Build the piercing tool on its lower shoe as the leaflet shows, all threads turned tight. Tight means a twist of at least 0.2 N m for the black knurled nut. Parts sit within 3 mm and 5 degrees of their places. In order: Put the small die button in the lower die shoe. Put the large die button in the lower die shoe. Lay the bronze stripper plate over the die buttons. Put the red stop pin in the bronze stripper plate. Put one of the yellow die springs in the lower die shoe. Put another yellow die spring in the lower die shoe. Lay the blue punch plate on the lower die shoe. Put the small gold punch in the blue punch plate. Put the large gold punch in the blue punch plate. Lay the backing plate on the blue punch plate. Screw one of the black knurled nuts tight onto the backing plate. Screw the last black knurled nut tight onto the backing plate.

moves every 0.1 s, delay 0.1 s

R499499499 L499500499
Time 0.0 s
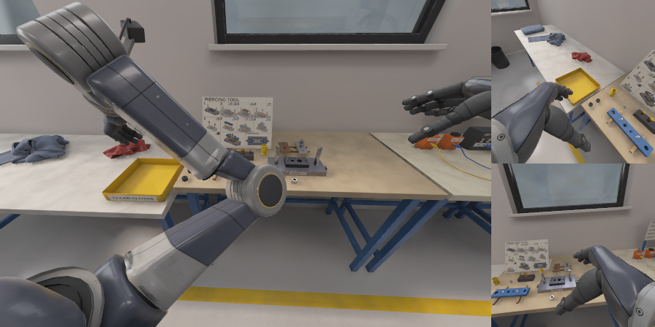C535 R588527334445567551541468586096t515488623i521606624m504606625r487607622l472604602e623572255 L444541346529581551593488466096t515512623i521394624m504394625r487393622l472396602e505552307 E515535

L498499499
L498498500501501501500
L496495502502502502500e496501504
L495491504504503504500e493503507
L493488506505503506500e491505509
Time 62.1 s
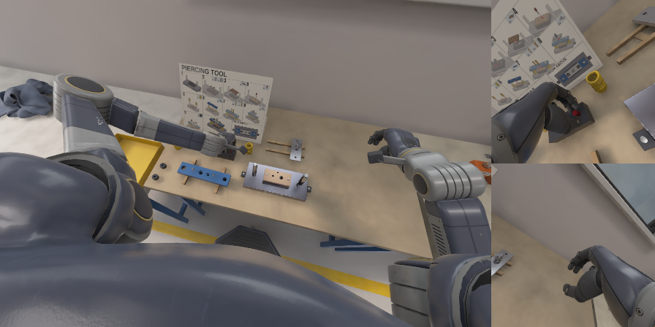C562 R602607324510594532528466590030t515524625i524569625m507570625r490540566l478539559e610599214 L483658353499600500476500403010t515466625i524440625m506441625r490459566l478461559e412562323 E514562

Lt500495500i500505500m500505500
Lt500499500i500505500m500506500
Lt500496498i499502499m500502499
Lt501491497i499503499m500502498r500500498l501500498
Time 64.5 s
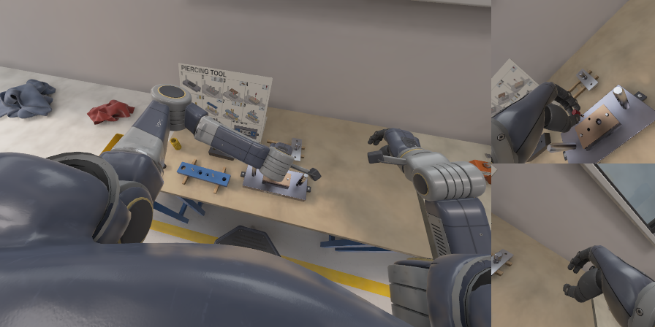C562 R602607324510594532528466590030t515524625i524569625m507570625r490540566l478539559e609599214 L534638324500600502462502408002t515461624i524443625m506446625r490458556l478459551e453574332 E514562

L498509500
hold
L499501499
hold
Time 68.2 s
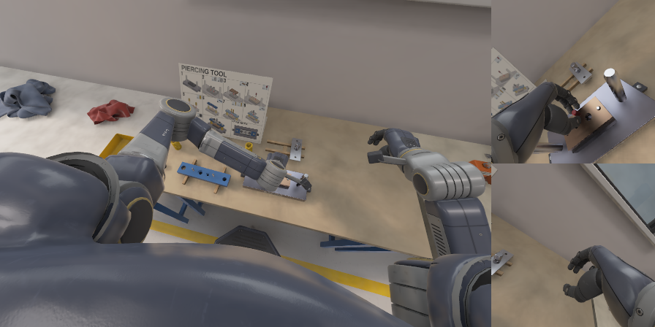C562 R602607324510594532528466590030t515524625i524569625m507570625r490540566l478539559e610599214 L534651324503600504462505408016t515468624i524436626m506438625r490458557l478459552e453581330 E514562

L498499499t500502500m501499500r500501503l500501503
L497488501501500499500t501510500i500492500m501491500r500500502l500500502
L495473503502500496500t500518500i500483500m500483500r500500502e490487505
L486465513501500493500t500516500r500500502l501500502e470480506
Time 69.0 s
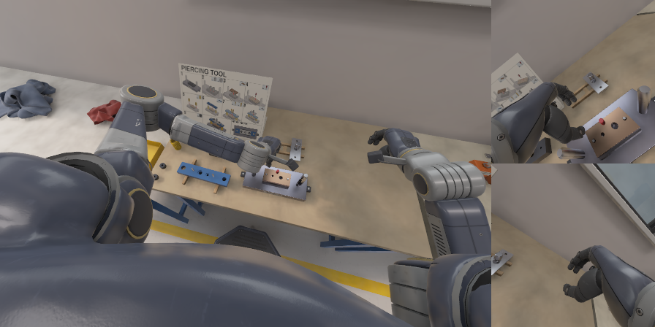C562 R602607324510594532528466590030t515524625i524569625m507570625r490540566l478539559e610599214 L522634337518598502461509408055t515488624i523419626m506418625r490459565l478461559e424567328 E514562

L458494549489502492500r500501501e450466479
L464504541492501493500e467478483
L473515531496500494500e484492490
L484522518498500495500
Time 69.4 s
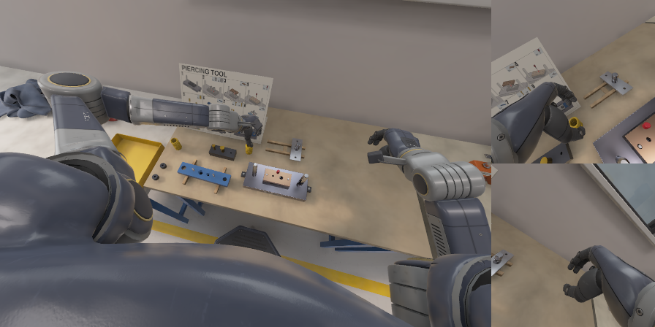C562 R602607324510594532528466590030t515524625i524569625m507570625r490540566l478539559e610599214 L507634356528595488460500408055t515488624i523418626m506418625r490460566l478461560e409558321 E514562

L493522508
L498518501
L500511498500500500500
L500504498
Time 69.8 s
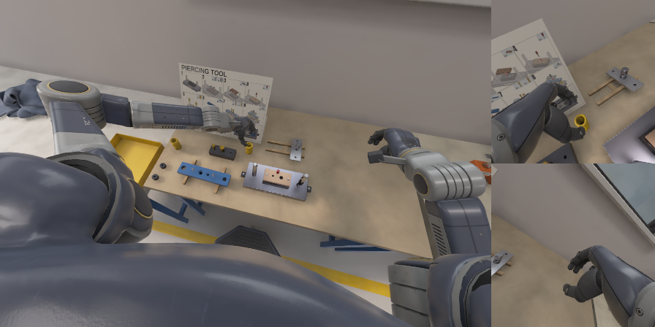C562 R602607324510594532528466590030t515524625i524569625m507570625r490540566l478539559e610599214 L504642359531594487460500408055t515488624i523418626m506418625r490460566l478461560e408563320 E514562

L500501499
hold
hold
L500509499t500498500i500502500m500501500
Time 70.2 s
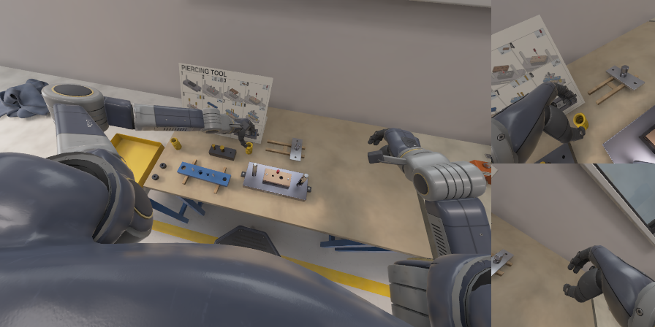C562 R602607324510594532528466590030t515524625i524569625m507570625r490540566l478539559e610599214 L504643359531594487460500408055t515488624i523418626m506418625r490460566l478461560e408563320 E514562

L500519499t500495500i500505500m500505500
L500523499
L499522499t500495500i500505500m500505500e506515500
L499517499t500496500i500505500m500505500e505511500
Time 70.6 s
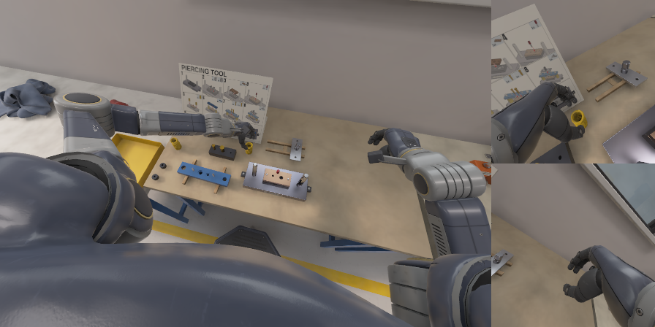C562 R602607324510594532528466590030t515524625i524569625m507570625r490540566l478539559e610599214 L504651360531594486460500408046t515484624i523423626m506423625r490460566l478461560e410571319 E514562

L500511499t500496500i500506500m500505500
L500506499t500496500i500506500m500505500
Lt500496500i500506500m500505500
L499499499t500496500i500506500m500505500
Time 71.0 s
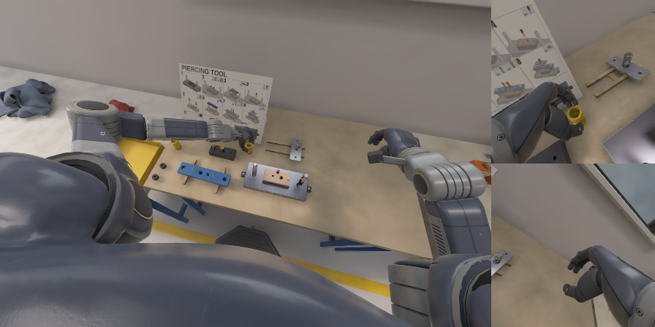C562 R602607324510594532528466590030t515524625i524569625m507570625r490540566l478539559e610599214 L504656359531594487460500408035t515479624i523430626m506429625r490460566l478461560e410573319 E514562

Lt500496500i500501499m500505500
Lt500501500m500505500
Lt500497499i500504499m500501499
Lt501491498i500507499m500503498r500500498l501500498
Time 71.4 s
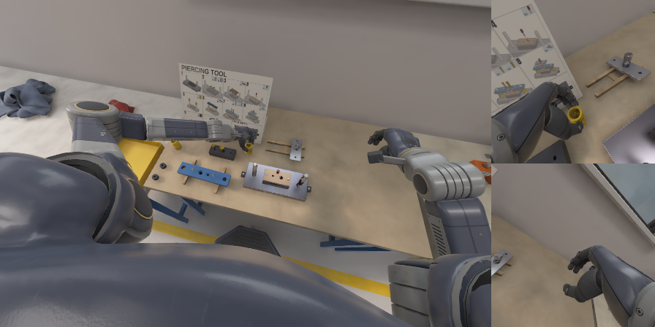C562 R602607324510594532528466590030t515524625i524569625m507570625r490540566l478539559e610599214 L504656360531594487460500408031t515479625i523432625m506433626r490460566l478461560e410573319 E514562

Lt501488498i500507499r500500497
Lm500503499r500500497l501500497
Lm500504499r500500497
R502499497 L500496499i499506499r500500497l501500498
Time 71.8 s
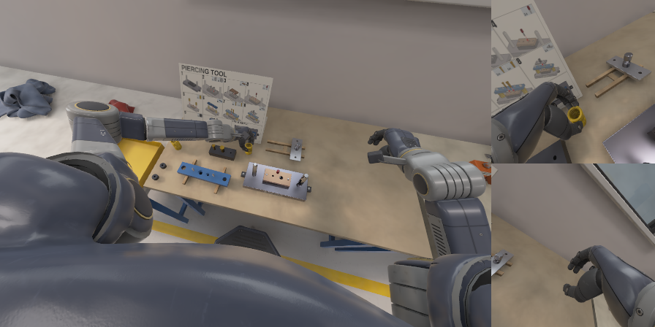C562 R602607324510594532528466590030t515524625i524569625m507570625r490540566l478539559e610599214 L504656359531594487460500408029t515477624i524434625m507432625r490460563l479461557e410573319 E514562

R513496490500504500500 L503482496r500500497l500500498
R526493482501509500500e496497484 L508466492t501489498r500500497l500500498
R535491476501514500500e495497483 L519456483500500500500i499507498m499505498l500500498
R538490474500516500500e495498486 L530454473t502487497r500499497l500499498e510485511
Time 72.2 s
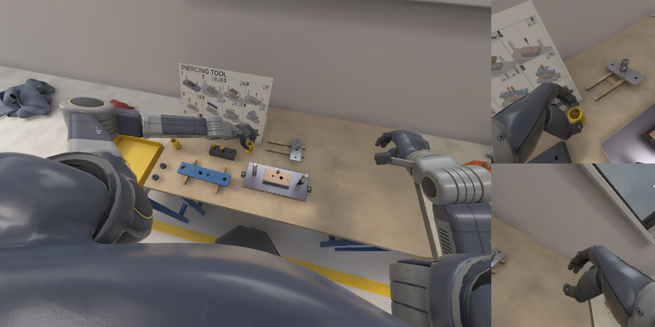C562 R610605319513594532536466587030t515524625i524569625m507570625r490540566l478539559e608598207 L507646357531594487460500408028t514477624i524434626m507432625r490460560l479461554e410568320 E514562

R530492480500512500500e497498491 L537458466t503486497i498508498m499506498l500499498e519491514
R519496488500507500500e499497494 L541463464l500499498e527496517
R510498493500504500500 L542466464r500499499e536497519
R505498496 L542468463t502486497i499508498l500499499e542497519
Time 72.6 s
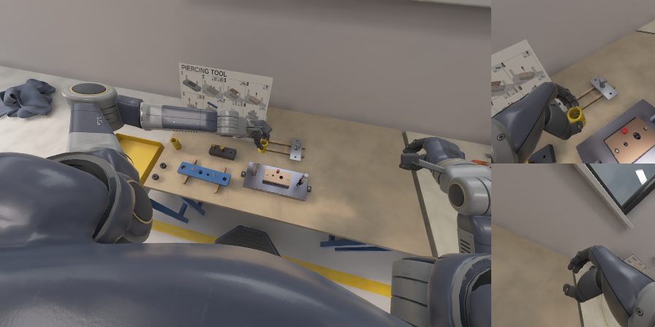C562 R621602312518594529549466580030t515524625i524569625m507570625r490540566l478539559e607597204 L523628343531594487460500408028t515477624i523434626m506433625r490459557l478459552e421565327 E514562

R502498497 L543470461e547495519
L543471460t501486497r499499499e555494516
L544474460e560494512
L544479461e561495507
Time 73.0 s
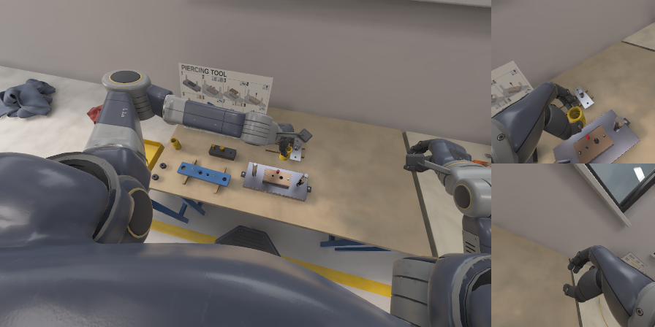C562 R623602311518594529550466580030t515524625i524569625m507570625r490540566l478539559e606597204 L542616327531594487460500408028t515477624i523434626m506433625r490458556l478459551e444563334 E514562

L536493467e551499502
L526506475
L513516486
L503519495
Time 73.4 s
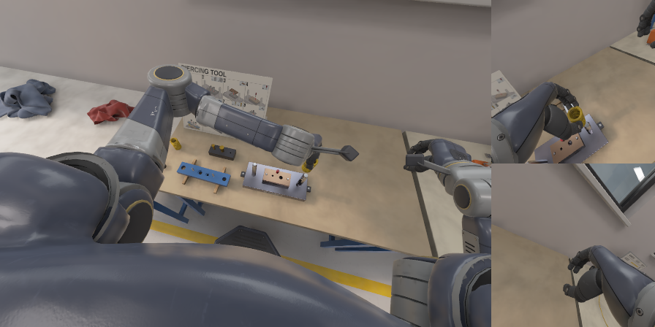C562 R622602311518594529550466580030t515524625i524569625m507570625r490540566l478539559e606597204 L556615314531594487460500408028t515477624i523434626m506433625r490458556l478458551e460565334 E514562

L499515499
L498508499
L499503499
hold
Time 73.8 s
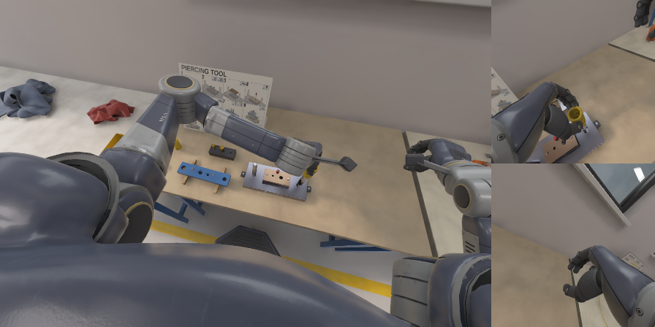C562 R622602311518594529550466580030t515524625i524569625m507570625r490540566l478539559e607597204 L557621314531594486460500408028t515477624i523434626m506433625r490458556l478458551e461568333 E514562

hold
hold
hold
hold
Li499509498m501505499r500499499
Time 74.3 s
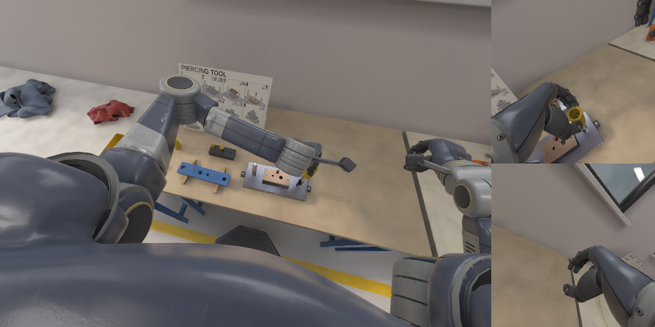C562 R622602311518594529550466580030t515524625i524569625m507570625r490540566l478539559e606597204 L557621314531594486460500408028t515477624i523434626m506433625r490458556l478458551e461568333 E514562

L498499500
hold
hold
hold
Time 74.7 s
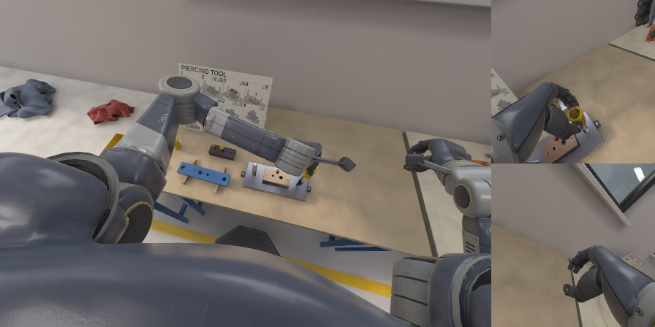C562 R622602311518594529550466580030t515524625i524569625m507570625r490540566l478539559e606597204 L557621314531594487460500408028t514477624i524434626m507433625r490457556l478458551e461568333 E514562

L498510499499500499500e499503499
L498522500498500498500e496510498
L498528500
L498528499
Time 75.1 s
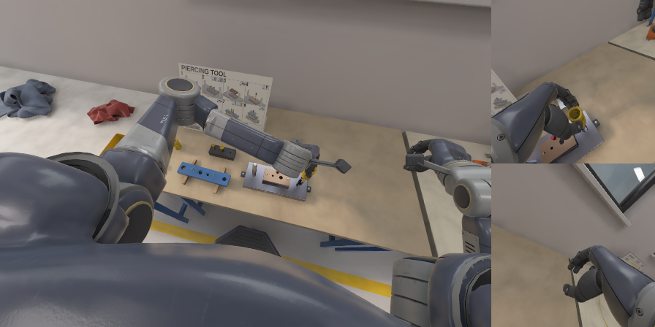C562 R622602311518594529550466580030t515524625i524569625m507570625r490540566l478539559e606597204 L557627314532593485460499408028t514477624i524434626m507433625r490457556l478458551e459572333 E514562

L498528499
L499528499e502513495
L499527499e501511496
L498525499e501512495
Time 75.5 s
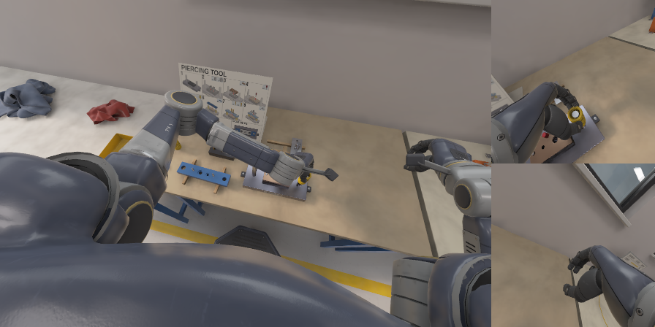C562 R622602311518594529550466580030t515524625i524569625m507570625r490540566l478539559e606597204 L557640314533593485460499408028t514477624i524435626m507433625r490457556l478458551e459579330 E514562

L498520499
L498514499
hold
L499501499t504486497i499509497
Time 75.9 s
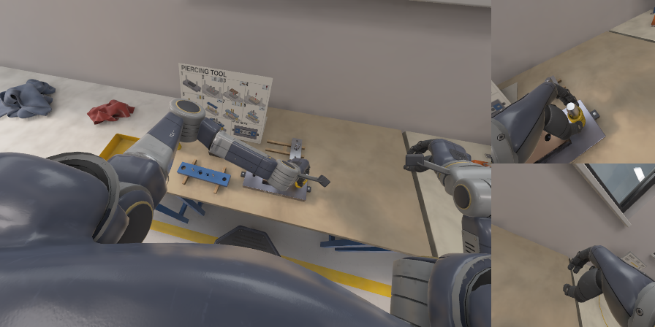C562 R622602311518594529550466580030t515524625i524569625m507570625r490540566l478539559e606597204 L557648314533593485460499408028t514477624i524435626m507433625r490457556l478458551e459582329 E514562

hold
hold
L498500499t502490498i499507498m499504499
Lt500496500i499502500m500501500
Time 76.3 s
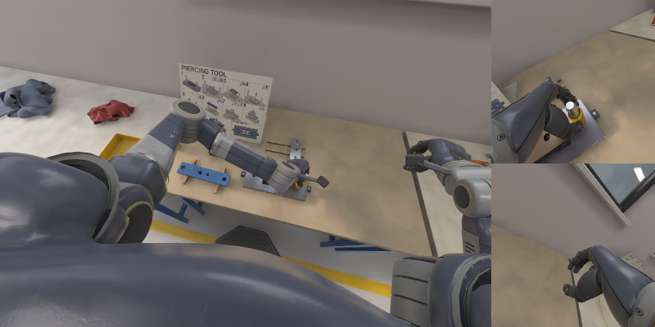C562 R622602311518594529550466580030t515524625i524569625m507570625r490540566l478539559e606597204 L557648314533593485460499408028t515477624i524435625m507433625r490457556l478458551e459583329 E514562

Lt500501500i500499500m500499500
L499500499t500502500i500498500m500498500
L499500499t500503500i500497500m500497500
Lt500504500i500496500m500496500
Lt500504500i500492500m500493500r500501504l500501502
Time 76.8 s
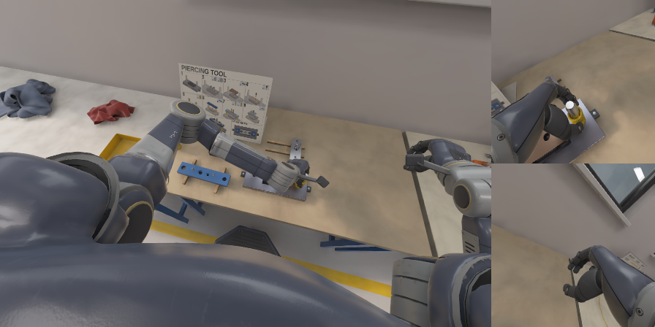C562 R622602311518594529550466580030t515524625i524569625m507570625r490540566l478539559e606597204 L557649314533593485460499408035t515480625i524431626m507429626r490457556l478458551e459583329 E514562

Lt500502500m500495500l501502505
Lr500502507l500501504
Lt500499500i499500500m500501500r500500504
L497490500t500506500i500494500m500494500r500500503l500500502
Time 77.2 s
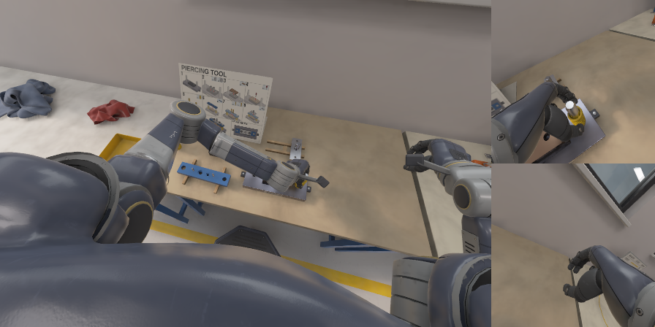C562 R622602311518594529550466580030t515524625i524569625m507570625r490540566l478539559e606597204 L557649314533593485460499408043t515482625i524424626m507425626r490459562l478460555e459583329 E514562

L495475501r500500502e495485507
L486467507r500500502e486479509
L472467515r500500502l501500502e469476509
L459474522e453476506
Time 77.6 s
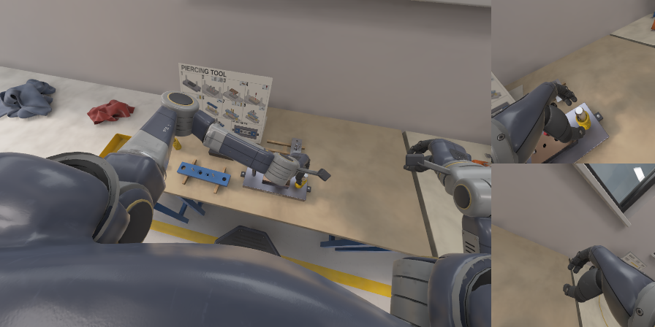C562 R622602311518594529550466580030t515524625i524569625m507570625r490540566l478539559e606597204 L551637318533593485460499408055t515488625i524419626m507419626r490459565l478460557e452575332 E514562

L450483527r500501501e443477500
L446491529500501501500r500501501l500501501e440477494
L445495530e440478487
L446498529e443477482
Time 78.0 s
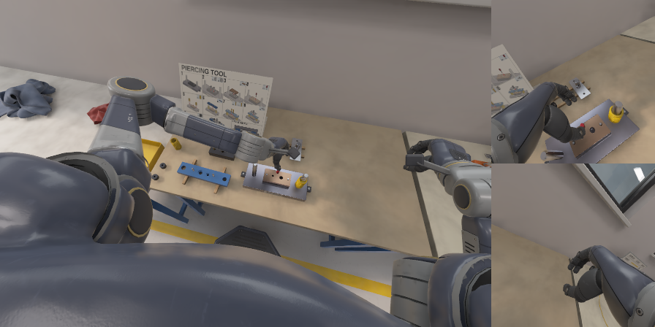C562 R622602311518594529550466580030t515524625i524569625m507570625r490540566l478539559e607597204 L529632330532594485459499409055t515488625i524419626m507418626r490460566l478461559e426565329 E514562

L446499529e448474478
L446500530e454470476
L445501530501500500500e464466476
L446503529
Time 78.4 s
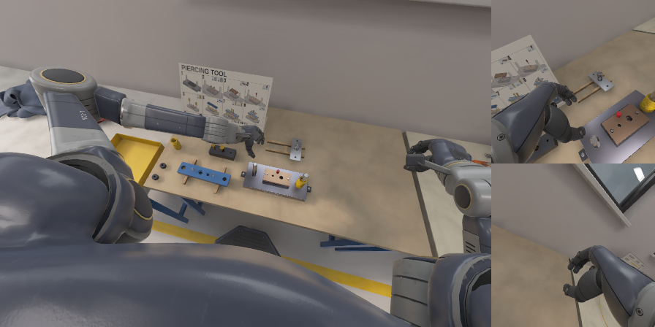C562 R622602311518594529550466580030t515524625i524569625m507570625r490540566l478539559e607597204 L505632343532594485459500409055t515488625i524419626m507418626r490460566l478461559e406553319 E514562

L449505528
L460507522
L474508514
L487508507
